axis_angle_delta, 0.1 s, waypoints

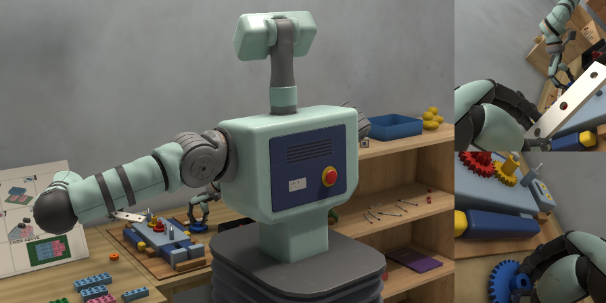R 498 -43 30, 3 2 -100, 85 53 3, 13, tips 13 26 105, 20 52 106, 5 51 105. L 417 272 162, 19 -37 -91, -41 81 -42, 17, tips 13 -24 104, 20 -54 105, 6 -54 105. Base. Camera -1023 862 754, 80 -54 -27, -56 -83 -2

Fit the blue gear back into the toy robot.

right position: -0.2 0.4 5.6; rotation: -0.11 -0.79 -0.60 0.6; gripper: 0.0; thumb: 0.1 1.6 -0.5; index: -0.1 -0.6 -0.2; middle: -0.1 -0.6 -0.3
left position: 0.0 -0.1 0.0; rotation: -0.15 -0.99 -0.02 0.1; gripper: 0.2; thumb: 0.2 -1.8 -0.5; index: -0.2 0.8 -0.2; middle: 0.0 0.9 -0.3
base: 0.0 0.0 0.0
